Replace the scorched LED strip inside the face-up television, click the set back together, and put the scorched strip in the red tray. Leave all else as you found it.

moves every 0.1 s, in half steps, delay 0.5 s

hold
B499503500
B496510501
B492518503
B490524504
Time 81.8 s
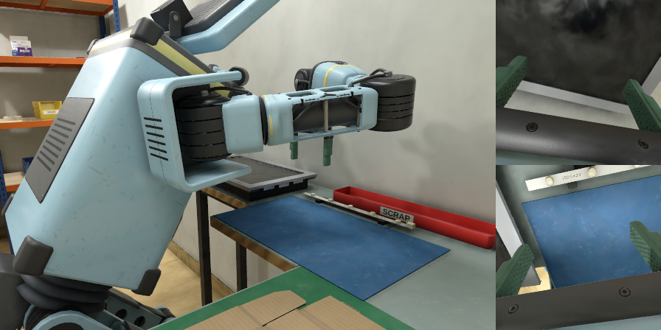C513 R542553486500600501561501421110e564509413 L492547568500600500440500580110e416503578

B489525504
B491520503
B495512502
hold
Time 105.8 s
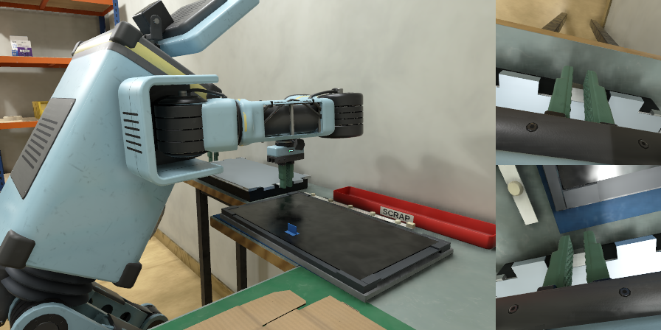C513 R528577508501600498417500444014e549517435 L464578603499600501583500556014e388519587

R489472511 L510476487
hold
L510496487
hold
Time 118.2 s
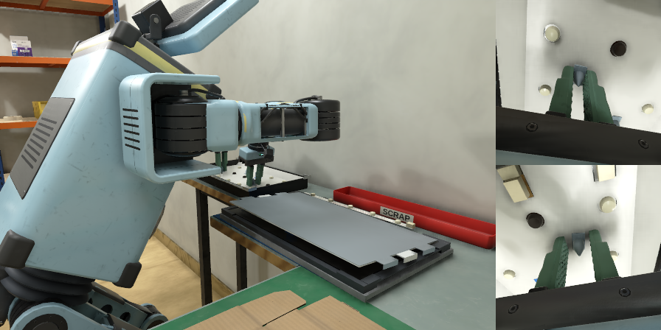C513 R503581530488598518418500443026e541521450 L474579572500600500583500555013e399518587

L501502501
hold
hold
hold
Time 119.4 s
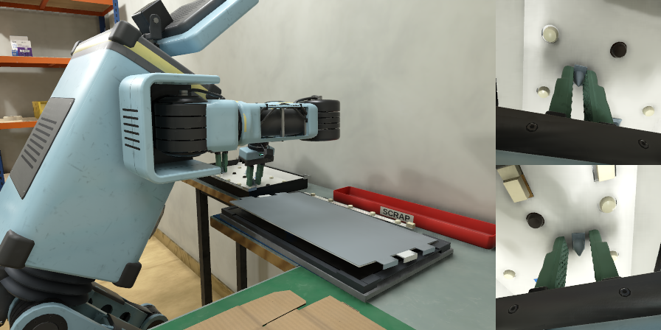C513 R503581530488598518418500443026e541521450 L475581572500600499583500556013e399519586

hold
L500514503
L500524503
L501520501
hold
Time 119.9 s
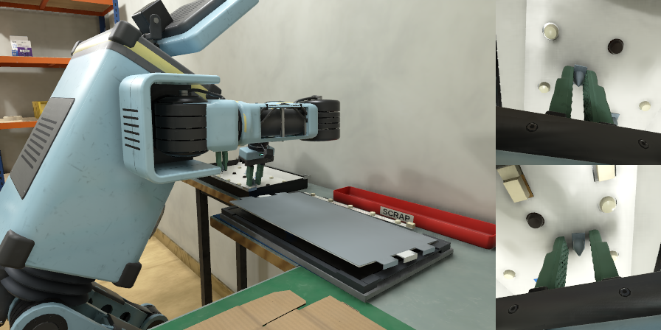C513 R503581530488598518418500443026e541521450 L475578572501600500583500555013e399518587

hold
hold
L501506501
L501510501
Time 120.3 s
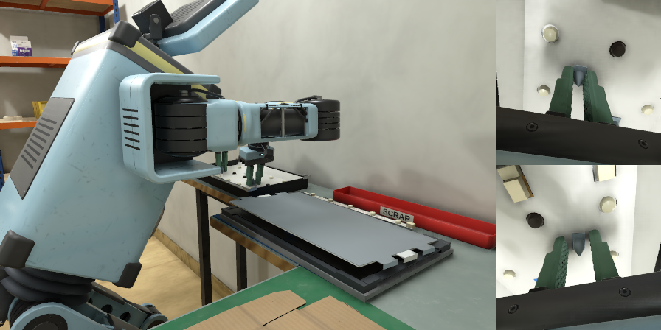C513 R503581530488598518418500443026e541521450 L475581572500600500583500556013e399519586

hold
L501508501500500500500
Le503492500
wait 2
L503504503500500500513
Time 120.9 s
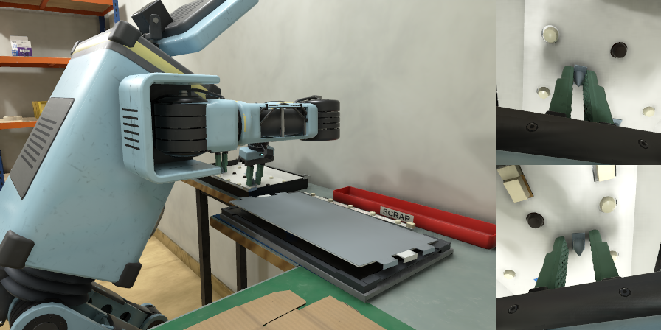C513 R503581530489598518418501443026e541521450 L475581572500600500583500556013e399519586

hold
hold
hold
L501498501
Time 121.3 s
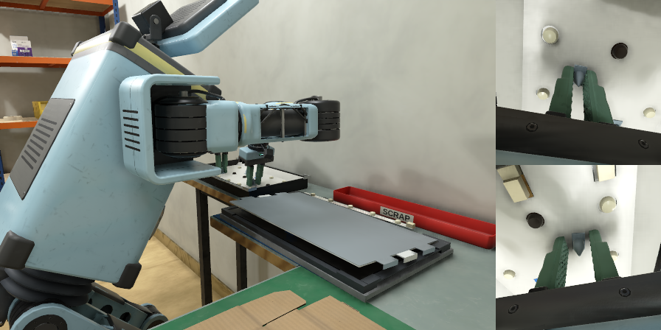C513 R503581530488598518418500443026e541521450 L475582572500600500583500556013e399518587

L501476501
L508456500
L541462493
L576478486
L591490484
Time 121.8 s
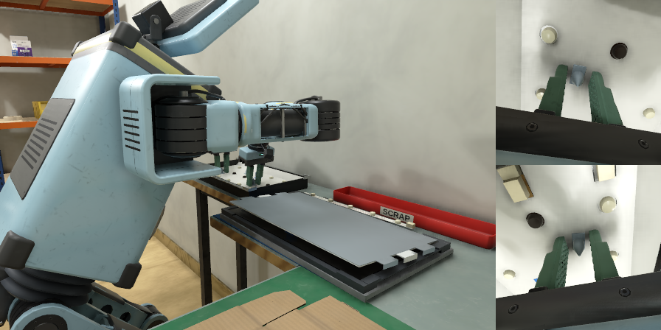C513 R503581530488598518418500443026e541521450 L475582572500600500583500556026e399518587

L586496485
L568500489e565496481
L547502493e544494485
L524502499
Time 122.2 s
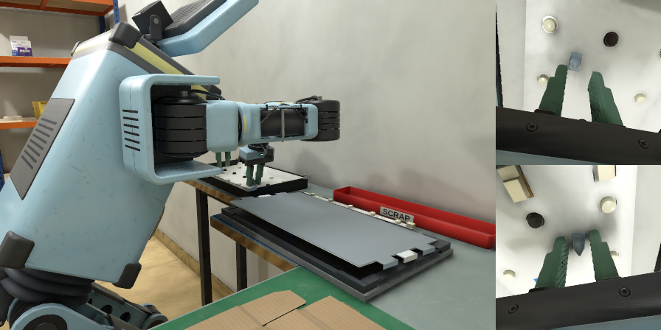C513 R503581530489598518418501443026e541521450 L478575571501600500583499556026e402516586

L508502500
hold
hold
L500518503
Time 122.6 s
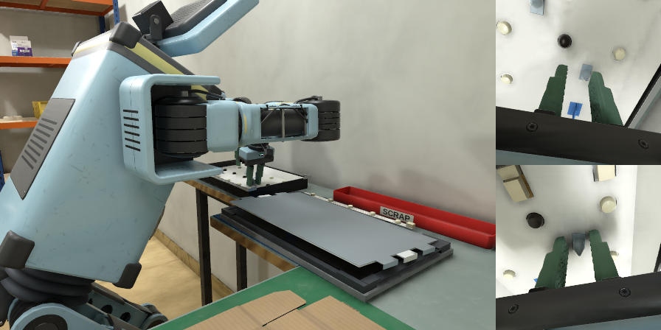C513 R503581530488598518418500443026e541521450 L496573568500600500583500555026e420515582

L500534503
L500540503
L501534504
L501522501
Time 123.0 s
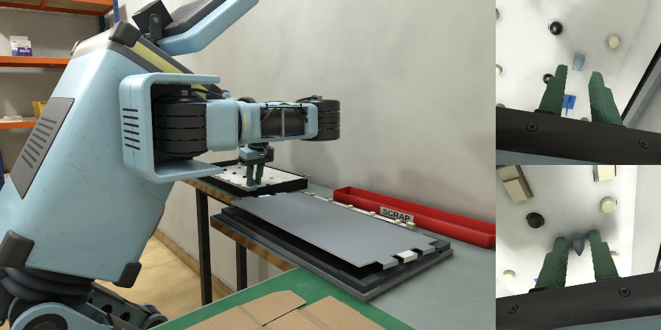C513 R503581530488598518418500443026e541521450 L499573567500600500583500556026e423515581

L501508501
hold
L501502501499500501482
hold
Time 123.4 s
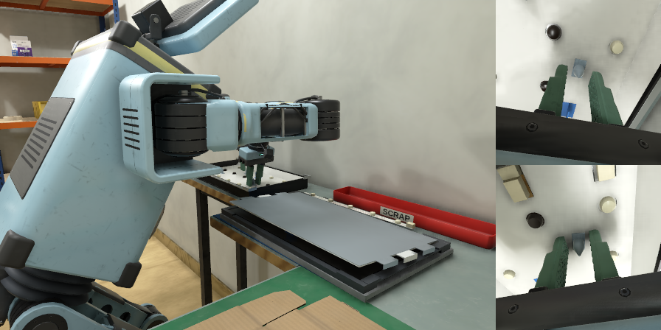C513 R503581530488598518418500443026e541521450 L499579567500600500583500556026e423518581

hold
L500502503
hold
hold
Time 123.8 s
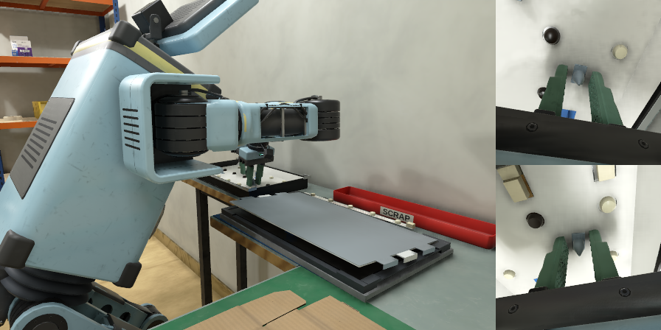C513 R503581530488598518418500443026e541521450 L499581567500600500583500556026e423519581

L500492503
L500484503
L501484501
hold
L503508503
L503516503
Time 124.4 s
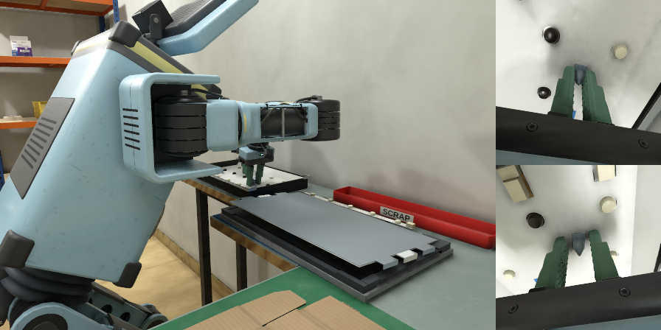C513 R503581530488598518418500443026e541521450 L499581567500600500583500556010e423519581

L501514501
hold
hold
hold
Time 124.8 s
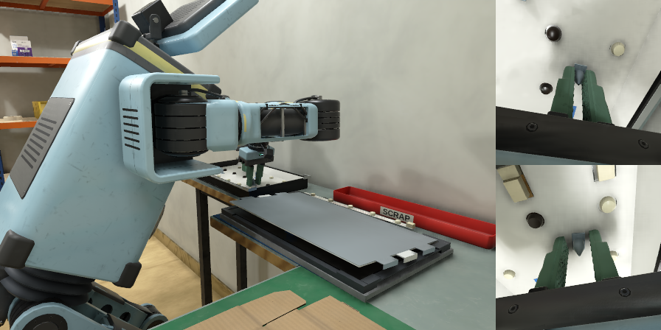C513 R503581530488598518418500443026e541521450 L499579567500600500583500556010e423518581

L501502501500500500515
hold
hold
hold
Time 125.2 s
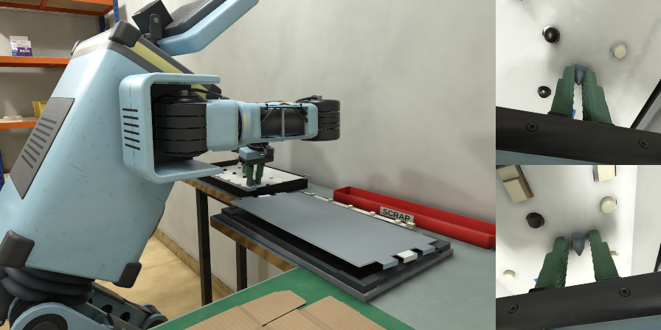C513 R503581530488598518418500443026e541521450 L499581567500600500583500556010e423519581

R501512499 L500496503
R501488496 L501484501
R509460489 L506472497
R520432477 L509466486e510476496
R536438456500500500503 L516472473
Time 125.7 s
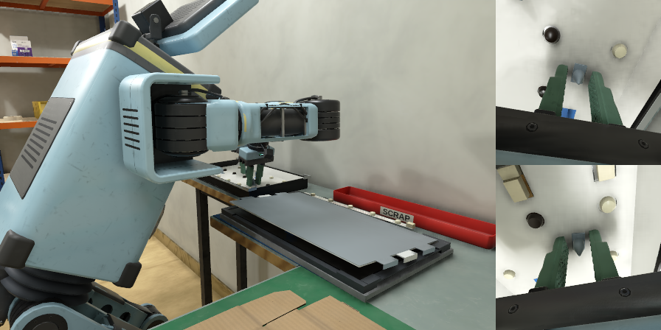C513 R503581530488598518418500443026e541521450 L499581567500600500583500556025e423519581

R554460435 L526486461
R563482427 L531496455
R563488430 L530500454
R551490441 L524500462
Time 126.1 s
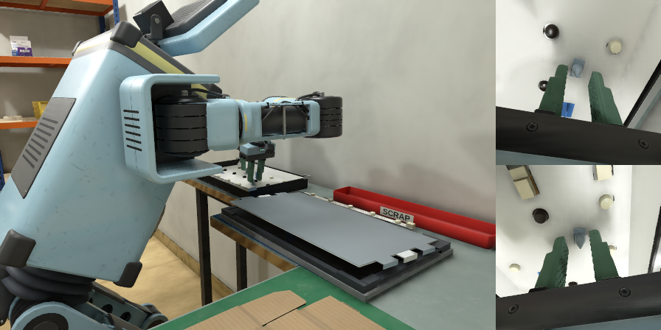C513 R504575528489598517418500443026e542519449 L499576567500600500583500556025e423518581

R537492455e514492446 L517500472
R523496475 L511500483
R510498490 L504500493
hold
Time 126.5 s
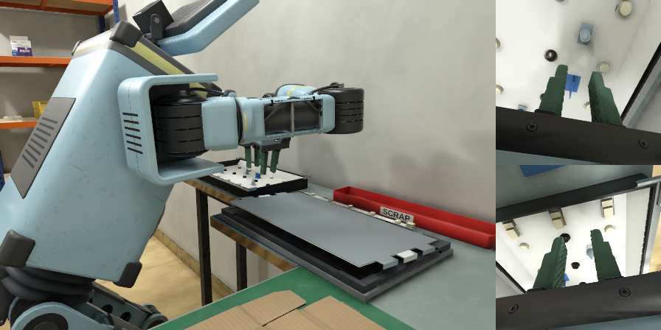C513 R516567515489598518418501443029e549514435 L505573558500600500583500556025e429515579

hold
hold
hold
L500500500
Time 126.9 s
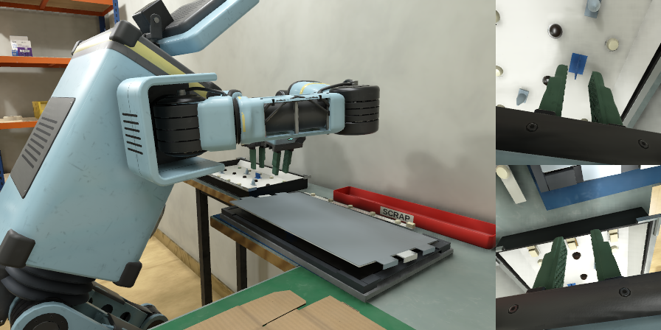C513 R523565506489598518418501443029e553513423 L508573553500600500583500556025e434515576

hold
L499498499
hold
L500500500
hold
L500510500
L501522499
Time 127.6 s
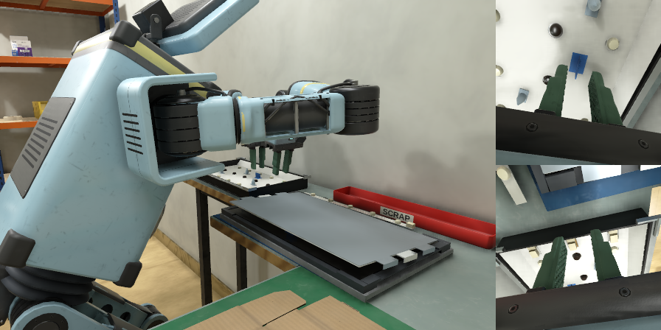C513 R523565506489598517418501443029e553513423 L508573553500600500583500556025e434515576

L501532499
L500534500
L500526500
hold
hold
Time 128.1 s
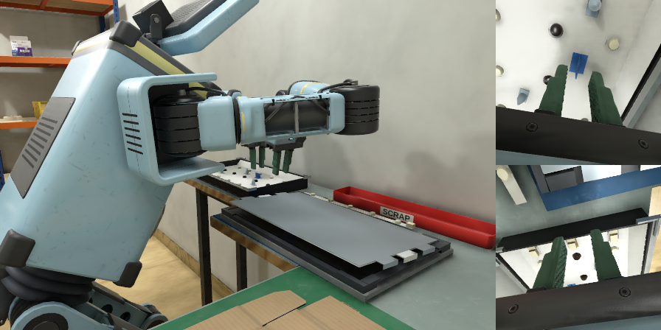C513 R523565506489598517418501443029e553513423 L508574553500600500583500556025e434515576

L500500500500500500474
hold
hold
hold
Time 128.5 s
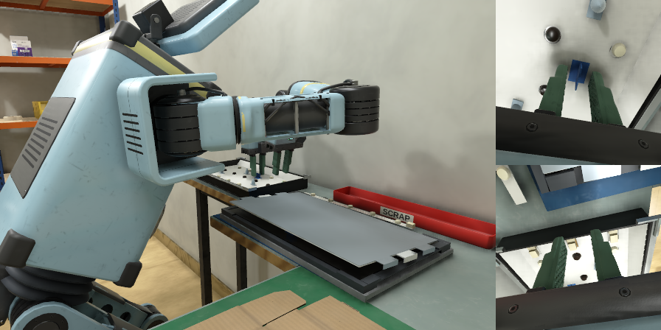C513 R523565506489598517418500443029e553513423 L508580553500600500583500556025e435519576

L500498500
L500482500e499486501
L500462500e500472500
L500446500
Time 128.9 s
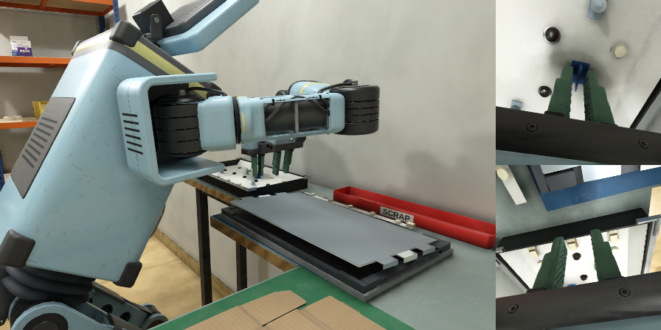C513 R523565506489598517418501443029e553513423 L508580553500600500583500556007e435519576

R497500503 L497438503
R491504517496500499500 L481446527
R486504537493500496500 L464454555
R480506551490500493500 L449472576
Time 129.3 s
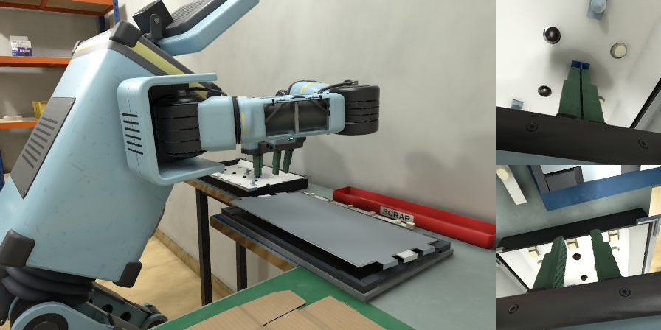C513 R523566506489598517418500443029e553513423 L508579553500600500583500556000e435518576

R477506556489500491500 L442490586e431498529
R476506558489500491500 L441498589e432498525
R476506558489500491500 L443498587e431498521
R477504554489500491500 L446498582e442498515
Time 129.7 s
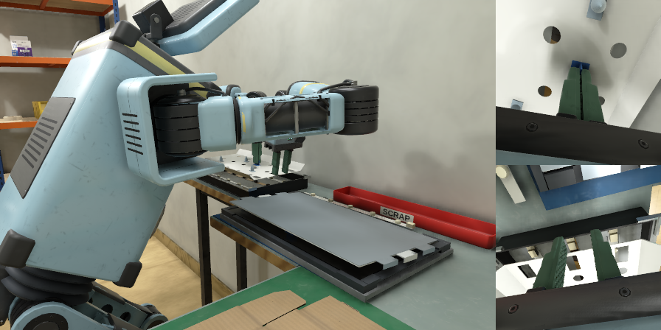C513 R523566508489598516418500443029e552513425 L507567555500600500583500555000e432512577

R480508548490500493500 L449500573
R486514534494500494500 L464498552
R491524520497500497500 L479500530
R497516508 L493498513
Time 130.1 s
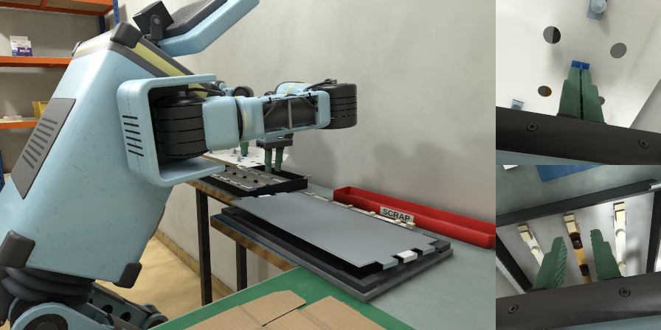C513 R518567519494600508418500443029e546512442 L495563573500600499583500556000e418511583

R500506503500500500500
hold
hold
R490508515
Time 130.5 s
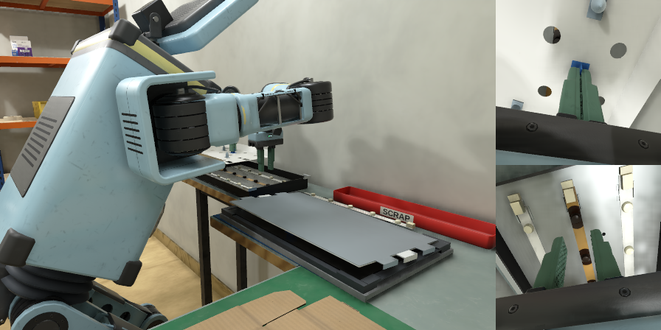C513 R513569530500600501418500443029e537511455 L484563588500600499583500556000e407511585

R479516532
R469524545
R467530549
R476536535
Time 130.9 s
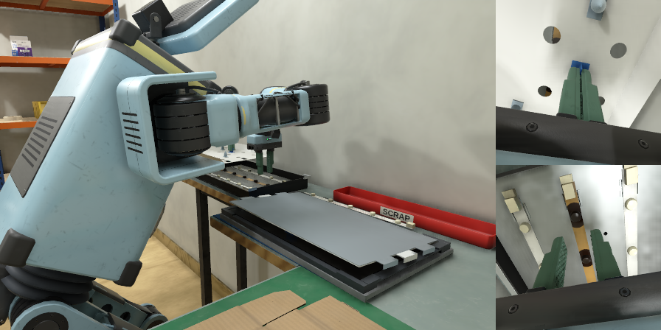C513 R513571531500600500418500443029e536512457 L483563590500600500583500556000e406511585

R487536518
R496522507
hold
R500500500
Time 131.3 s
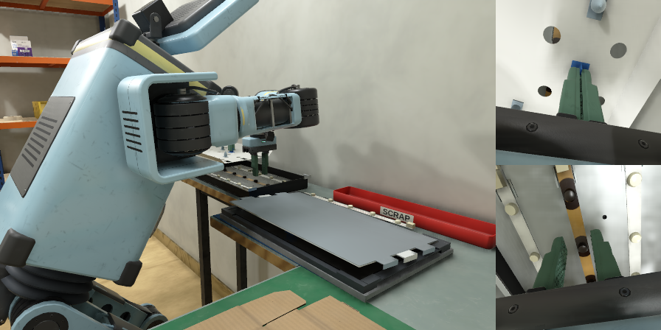C513 R508575538500600500418500443029e531514463 L483563590500600500583500556000e406511585

R500500500500500500479
hold
hold
hold
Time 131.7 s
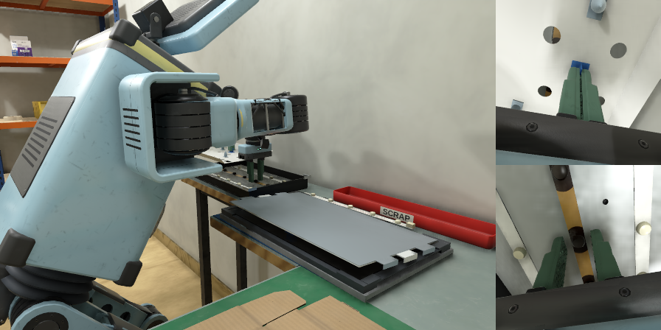C513 R505581542500600500418500443029e526518468 L484563590500600500583500556000e406511585

R499498499
R499488499
R499478499500500500504
R500480500 L499500499
hold
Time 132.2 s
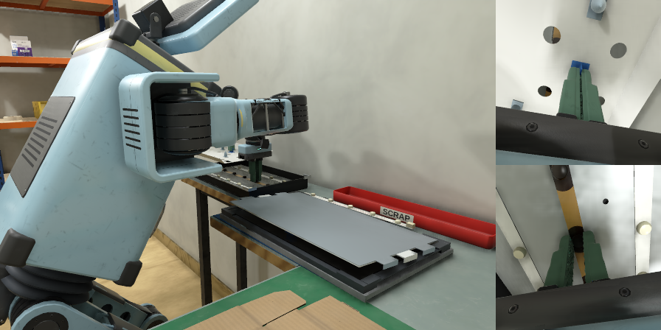C513 R505581542500600500418500443012e526518468 L484563590500600500583500556000e406511585

hold
hold
hold
hold
R503476497
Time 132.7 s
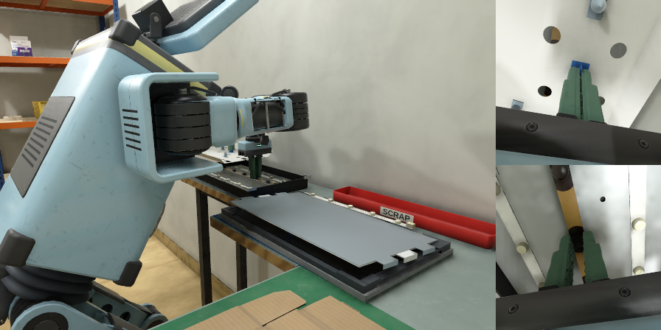C513 R505578542500600500418500443013e526517467 L483563589500600500583500556000e406511585

R509454492
R533454470501500499500
R557472447503500497500
R574486433503500497500
R578496428
